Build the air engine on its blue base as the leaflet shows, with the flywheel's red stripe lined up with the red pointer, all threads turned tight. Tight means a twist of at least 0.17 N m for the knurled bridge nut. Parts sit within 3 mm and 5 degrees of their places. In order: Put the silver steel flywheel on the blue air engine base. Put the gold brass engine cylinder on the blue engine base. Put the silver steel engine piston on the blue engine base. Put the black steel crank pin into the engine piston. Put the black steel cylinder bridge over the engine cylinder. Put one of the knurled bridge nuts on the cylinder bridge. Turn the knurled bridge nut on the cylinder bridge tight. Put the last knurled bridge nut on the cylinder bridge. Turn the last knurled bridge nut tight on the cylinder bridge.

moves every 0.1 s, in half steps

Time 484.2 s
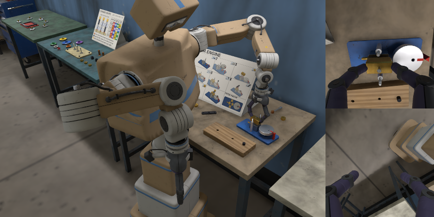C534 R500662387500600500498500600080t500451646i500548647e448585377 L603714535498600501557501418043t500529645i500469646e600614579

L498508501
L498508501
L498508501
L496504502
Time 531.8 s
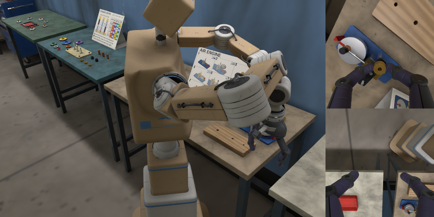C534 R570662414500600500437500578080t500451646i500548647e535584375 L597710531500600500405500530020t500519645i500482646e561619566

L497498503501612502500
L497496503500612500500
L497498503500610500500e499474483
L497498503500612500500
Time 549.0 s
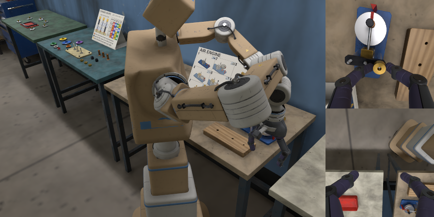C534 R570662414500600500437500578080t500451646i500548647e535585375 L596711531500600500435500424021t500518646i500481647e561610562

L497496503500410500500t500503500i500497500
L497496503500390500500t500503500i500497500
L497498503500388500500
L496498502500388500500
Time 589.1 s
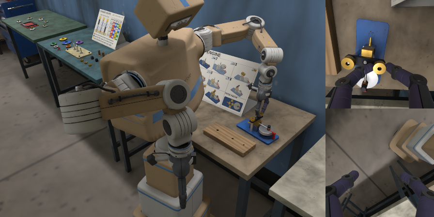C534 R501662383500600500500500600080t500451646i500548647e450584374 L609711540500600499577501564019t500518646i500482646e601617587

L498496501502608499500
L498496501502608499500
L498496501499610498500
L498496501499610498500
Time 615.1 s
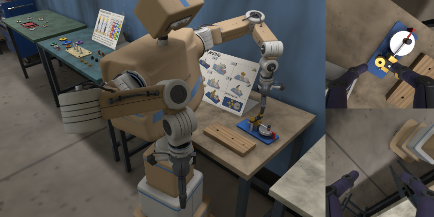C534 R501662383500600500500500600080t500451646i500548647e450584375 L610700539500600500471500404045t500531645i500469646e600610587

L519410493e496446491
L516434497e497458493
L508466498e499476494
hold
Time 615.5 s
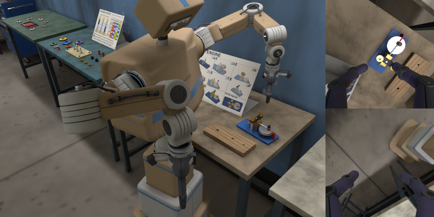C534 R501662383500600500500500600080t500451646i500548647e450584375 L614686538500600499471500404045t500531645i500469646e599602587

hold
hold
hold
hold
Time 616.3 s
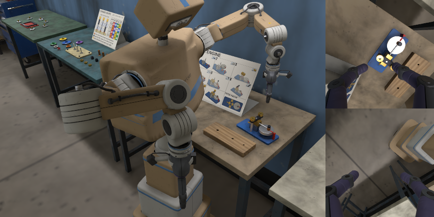C534 R501662383500600500500500600080t500451646i500548647e450584375 L614686538500600500471500404045t500531645i500469646e599601587

done
